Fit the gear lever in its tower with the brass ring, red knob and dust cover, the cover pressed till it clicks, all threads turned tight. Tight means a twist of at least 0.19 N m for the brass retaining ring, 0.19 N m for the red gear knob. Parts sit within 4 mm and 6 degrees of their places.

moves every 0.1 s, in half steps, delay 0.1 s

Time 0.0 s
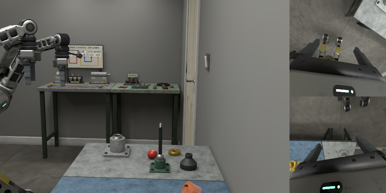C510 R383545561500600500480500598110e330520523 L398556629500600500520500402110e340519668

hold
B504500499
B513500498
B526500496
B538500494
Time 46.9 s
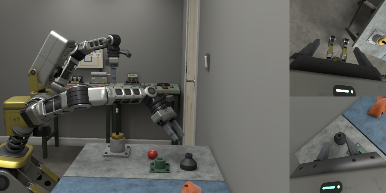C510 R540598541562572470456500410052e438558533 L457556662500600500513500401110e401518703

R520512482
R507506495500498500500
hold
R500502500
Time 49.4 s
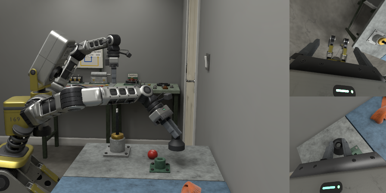C510 R529590546563572470457500410026e431553527 L457556662500600500513500401110e401518703

R413424545500510502500
R411426547500510502500
R411428549500512502500
R409430549500512500500e475456511
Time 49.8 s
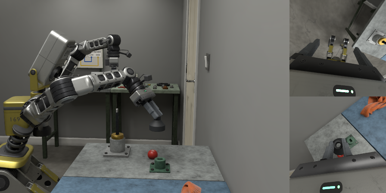C510 R507572558560572465449500414026e425545526 L457556662500600500513500401110e401518703

R409432549500510500500e473454513
R407434549500510502500e474456517
R405438549500510502500e477456523
R401446552500510502500e477456525
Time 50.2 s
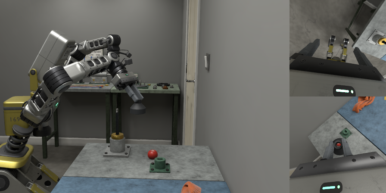C510 R489559567558572461444500417026e419535529 L457556662500600500513500401110e401518703

R403460552500510500500e479460527
R424492541e486474520
R449518528500504502500
R475522513
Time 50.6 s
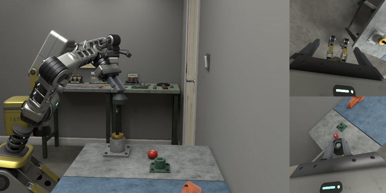C510 R472556576556572458440500420026e415529533 L457556662500600500513500401110e401518703

R493514505
hold
R500502500
hold
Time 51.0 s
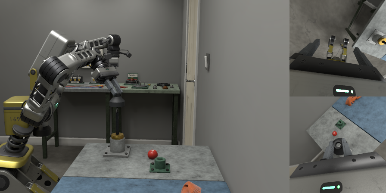C510 R471558577555572458440500420026e416530533 L457556662500600500513500401110e401518703

hold
R500520500
R500542500
R500558500
R500562502
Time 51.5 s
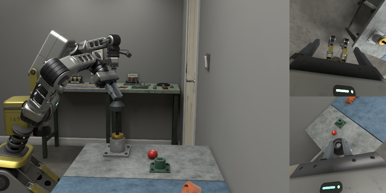C510 R471566577555572458439500420026e417532532 L457556662500600500513500401110e401518703

R500558500
R500554500
R500560500e510512499
R500568500
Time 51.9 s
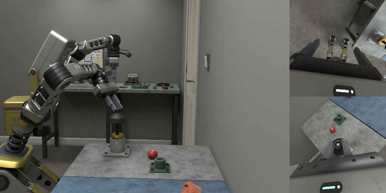C510 R471579577555572458439500420026e420535531 L457556662500600500513500401110e401518703

R498564500
R498556500
R500544500
R500534500
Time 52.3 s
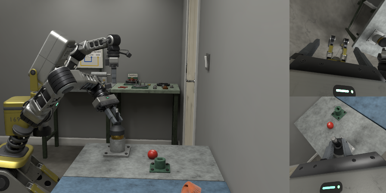C510 R471593577555572458439500420026e424539531 L457556662500600500513500401110e401519703

R500526500
R500520500
R500524500
R500528500
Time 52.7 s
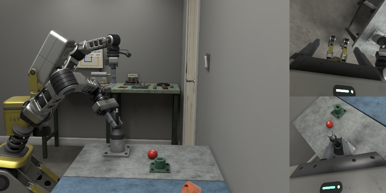C510 R471594577557570457439501421027e426540531 L457556662500600500513500401110e401518703

hold
R498526500
hold
hold
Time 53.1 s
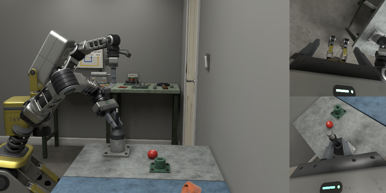C510 R471595577557570457439501421027e426540532 L457556662500600500513500401110e401518703

R500510500
R500500500
R500496500e494494497
hold
hold
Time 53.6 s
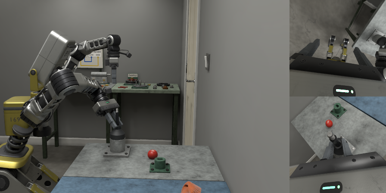C510 R471595577555572458439500421026e425539531 L457556662500600500513500401110e401518703

hold
R498496500500500500522
hold
hold
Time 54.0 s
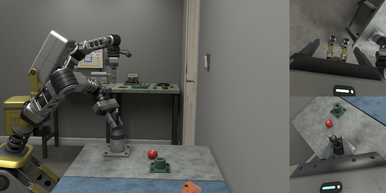C510 R471594577555572458439500421048e425539531 L457556662500600500513500401110e401518703

hold
R500490502
R498470502
R511458495508490515507
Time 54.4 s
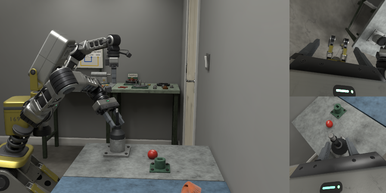C510 R471590577554573459440499420051e424538531 L457556662500600500513500401110e401518703

R538456481525472539500
R559470471533458557506
R567496468529448559500
R571520467521438556507
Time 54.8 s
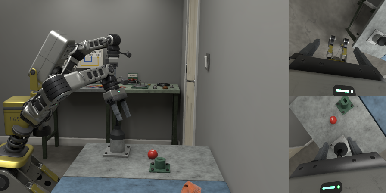C510 R482585572531594488465499406061e422547522 L457556662500600500513500401110e401518703

R578540463510430549500
R580558462503422540500
R576576465497416525500
R567582470495420513500
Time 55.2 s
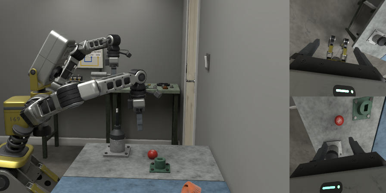C510 R499597564502600501522501402068e434554530 L457556662500600500513500401110e401518703

R548572478496440504500
R531554488498462498500
R515532494
R506514499500496498500e500498502
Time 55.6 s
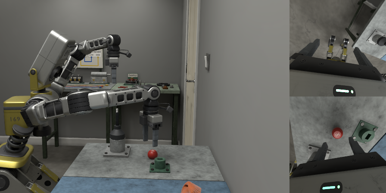C510 R506610561500600500551501414068e439560534 L457556662500600500513500401110e401518703

R500504500
hold
hold
R506520503
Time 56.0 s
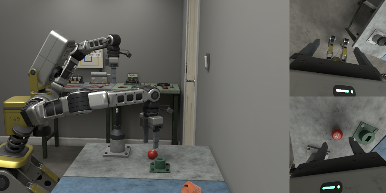C510 R506610561500600501551500414068e439560534 L457556662500600500513500401110e401518703

R513540507
R511552507
R507550505
R504542504
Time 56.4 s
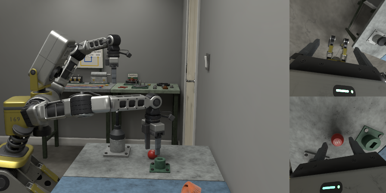C510 R508620562500600501551500414068e441564535 L457556662500600500513500401110e401518703

R502532502498498500460
R500516500500496500460
R500504500500496500460
hold
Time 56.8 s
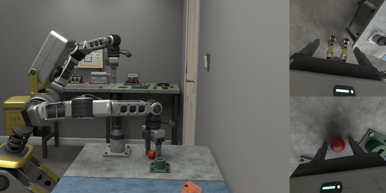C510 R508625562500600500553500415068e442566535 L457556662500600500513500401110e401518703

R500500500500498500500
hold
R500500500500500500460
R500500500500500500490
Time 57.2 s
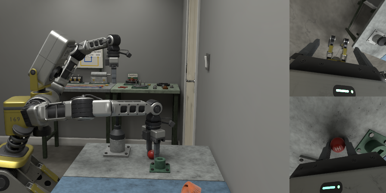C510 R509625562500600500554500416043e442566535 L457556662500600500513500401110e401518703

R500500500500500500490
R500500500500500500490
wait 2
R498480500
R496456498500494500500
R487436493500462500500
R475426489500428500500
R466428486500408500500
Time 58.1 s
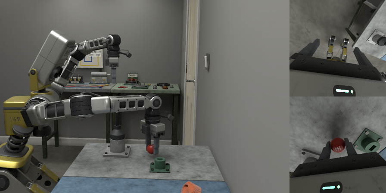C510 R506614561500600500570500428043e439561533 L457556662500600500513500401110e401518703

R460438487500400500500
R458444489500398500500e473480475
R457446493500398500500
R453446497500398502500
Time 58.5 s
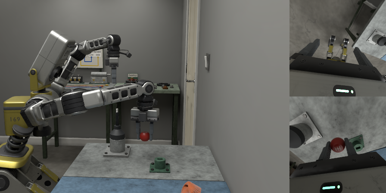C510 R498600559501600500600499496043e433557526 L457556662500600500513500401110e401519703

R452448500498398502500
R452448506500398500500
R453448510500398500500e480486486
R454450516500398500500e481476494
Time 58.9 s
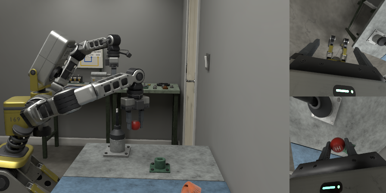C510 R487588559501600500574499568043e428555522 L457556662500600500513500401110e401518703

R454452522500398500500e482470498
R457454529498398502500e485466506
R460456535498398502500e493472511
R463460543500400500500e499482512
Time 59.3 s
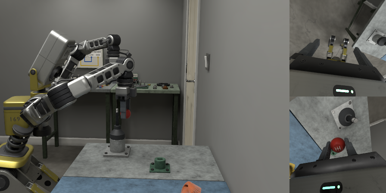C510 R477578565500600500504500600043e425549523 L457556662500600500513500401110e401518703

R467464548502404500500e506486515
R474474549500426500500
R479486547500452500500
R489498529500476500500
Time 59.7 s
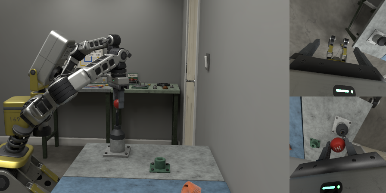C510 R470571575500600500444500583043e426546527 L457556662500600500513500401110e401518703

R497504512
hold
R500500500500500502500
R500500500
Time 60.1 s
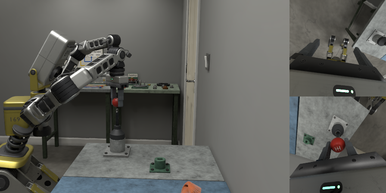C510 R469571578500600500439500579043e427546528 L457556662500600500513500401110e401518703

R500500500500500500500
R500502500
R500506500
R500514502
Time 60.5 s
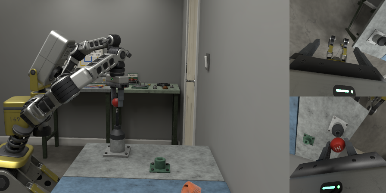C510 R469572578500600500439500579043e427547527 L457556662500600500513500401110e401518703

R500518502
R500516500
R500514498
R500512500
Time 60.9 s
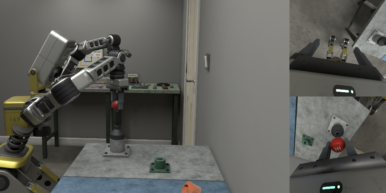C510 R469576578500600500439500579043e427548526 L457556662500600500513500401110e401518703

hold
hold
R500502500500526500500
R500502500500556500500e492490499
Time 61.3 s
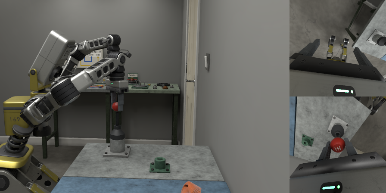C510 R469576578500600500441500581043e427548526 L457556662500600500513500401110e401518703

R502502500500582500500
R502502500500598500500
R502502500502606500500e490486501
R500502500500608500500
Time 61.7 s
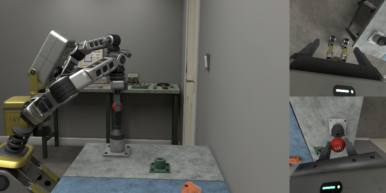C510 R469576578500600500502500600043e425545526 L457556662500600500513500401110e401518703

R500502502500608500500
R500502500500608500500e488484501
R500502500502608500500
R500502500502608500500
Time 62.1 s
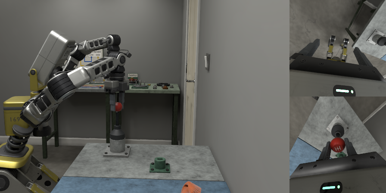C510 R469576578500600500575500566043e423542527 L457556662500600500513500401110e401518703

R502502500500608500500e488482503
R502502500500608500500
R500502500500608500500
R500502500500606500500e485482506
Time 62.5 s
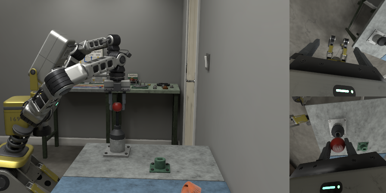C510 R469576578500600500600500490043e421539528 L457556662500600500513500401110e401518703

R500502500500606500500
R500502500500608500500
R500502500500608500500
R500502500500608500500e494492503
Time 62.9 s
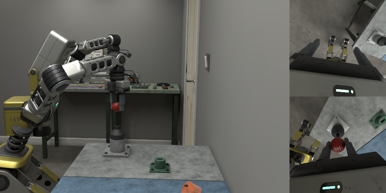C510 R469576578500600500561500421043e418535529 L457556662500600500513500401110e401518703

R500502500500608500500e502504498
R500502500500608500500
R500502500500608502500e502502498
R500502500500606502500
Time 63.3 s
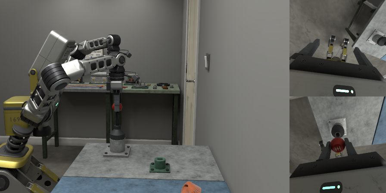C510 R469576578500600500483500401043e418535529 L457556662500600500513500401110e401518703

R500502500500606500500e500502498
R498502500500608500500
R500502500500608500500e500502500
R500502500500608500500e502502500
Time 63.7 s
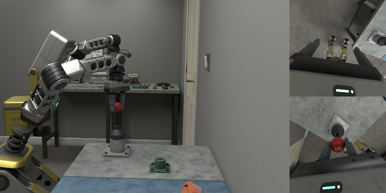C510 R469576578500600500416500445043e418535529 L457556662500600500513500401110e401518703

R500502500500608500500e504504498
R500502500500604500500
R500502500500588500500
R500502502500568500512
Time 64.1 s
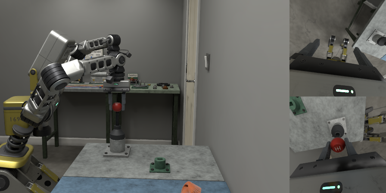C510 R469576578500600500402500521043e417534529 L457556662500600500513500401110e401518703

R500502502500540500500
R500502500500518500500
hold
hold
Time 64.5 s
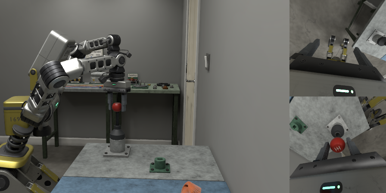C510 R469577578500600500411500546055e417533530 L457556662500600500513500401110e401518703

hold
R500498500500472500500
R500498500500444500500
R500502500500420500500
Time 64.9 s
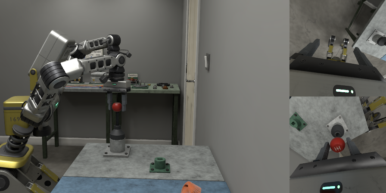C510 R469577578500600500404500526055e418534529 L457556662500600500513500401110e401518703

R500502500500402500500e511516493
R500500500500394500500
R500498500500392500500
R502500500500392500500
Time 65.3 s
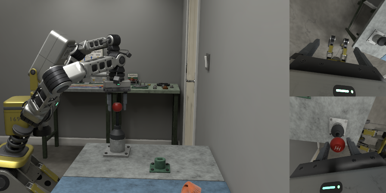C510 R469577578500600500413500451055e420538528 L457556662500600500513500401110e401518703

R500502500500394500500e510514497
R500500500500394500500
R500498500500392500500
R500500500500392500500
